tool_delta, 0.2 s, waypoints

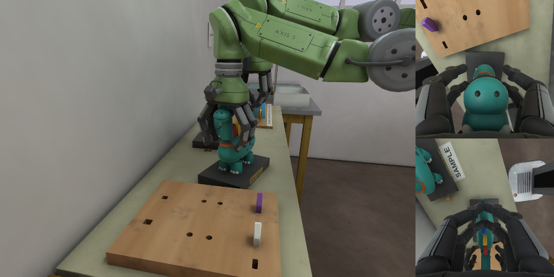R 128 146 717, 9 99 13, 85 0 -53, 0, tips 18 -7 146, 18 3 146, -18 4 146, -18 -6 146. L 44 208 586, -1 100 0, -85 0 52, 62, tips 19 39 147, 18 -39 146, -18 -39 146, -18 39 147. Base. Camera 299, 0 33 95, 100 -1 0

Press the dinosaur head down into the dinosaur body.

R498501510t500518490i500473483m500473483r500526484 L499498511501499500501t500501500i500499501m500500500r500500500
